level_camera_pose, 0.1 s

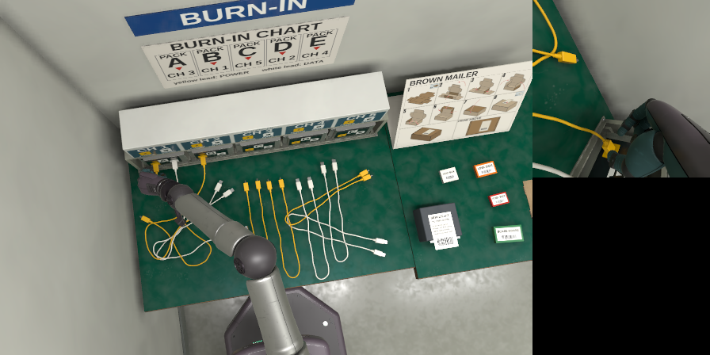R -356 1488 289, -4 80 60, -99 5 -13, 13, tips 17 27 124, 15 67 125, 7 42 69, -10 41 61, -22 40 55. Base. Camera 1581, 0 98 19, 100 0 0
R411872322496580560401505487013t500500500i500500500m500500500r500500500l500500500 B500500500

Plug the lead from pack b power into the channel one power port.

R416870312513579560401504516013t499500500m500500502r500501503l500500503
